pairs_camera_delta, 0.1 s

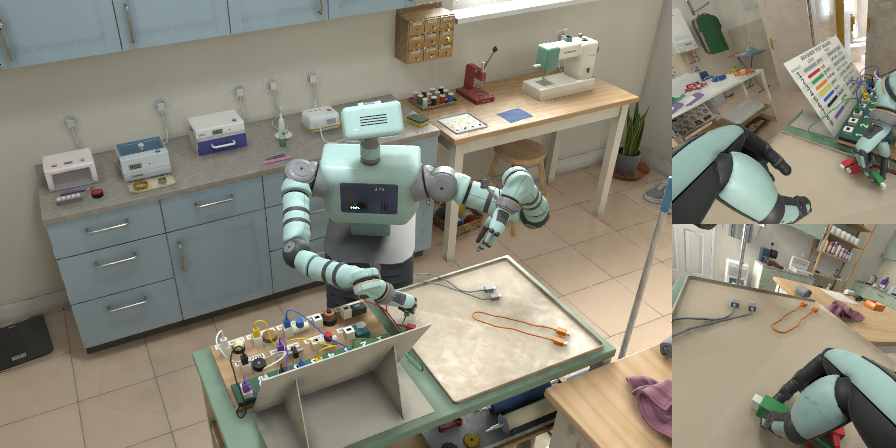R 210 253 1945, 19 52 83, 94 14 -30, 4, tips 14 27 105, 14 49 106, 6 38 53. L 403 55 1861, -48 70 52, 11 -54 83, 16, tips 13 -19 105, 12 -59 105, 5 -36 62. Base. Camera 1320, -2 -84 -55

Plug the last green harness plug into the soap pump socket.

R: position x=+0 y=+1 z=+0 grip=-4 thumb thumb_x=+1 thumb_y=+10 thumb_z=-3 index index_x=+2 index_y=-10 index_z=-4 middle middle_x=+0 middle_y=+0 middle_z=+1 | L: position x=+0 y=+0 z=+0 grip=+1 thumb thumb_x=+0 thumb_y=+0 thumb_z=+0 index index_x=+0 index_y=+0 index_z=+0 middle middle_x=+0 middle_y=+0 middle_z=+0
